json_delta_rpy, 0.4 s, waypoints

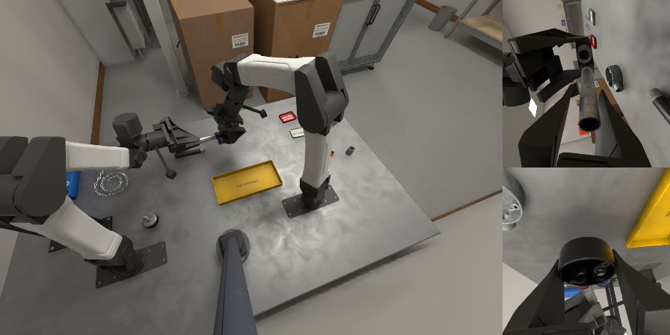R 364 -100 96, -11 50 -86, -98 -19 1, 64. L 352 22 118, 18 -97 -18, 30 23 -92, 35. Camera -96 -22 630, 48 -17 -86, -33 -94 0

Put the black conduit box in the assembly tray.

{"right": {"grip": 0.72}, "left": {"position": {"x": 0.3, "y": -0.5, "z": 1.7}, "rotation": {"roll": -6.0, "pitch": 47.0, "yaw": 7.0}}}
